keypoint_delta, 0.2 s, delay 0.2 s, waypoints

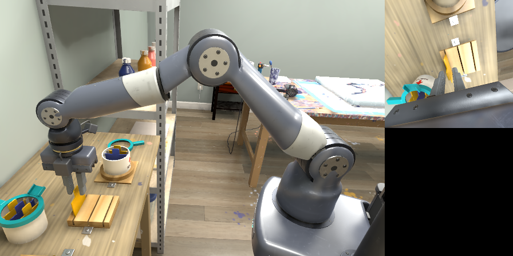R -269 452 479, 0 100 0, 100 0 -1, 20. Camera 536, 3 47 88, 100 -6 0

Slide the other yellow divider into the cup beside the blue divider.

R500500500520499500480499500
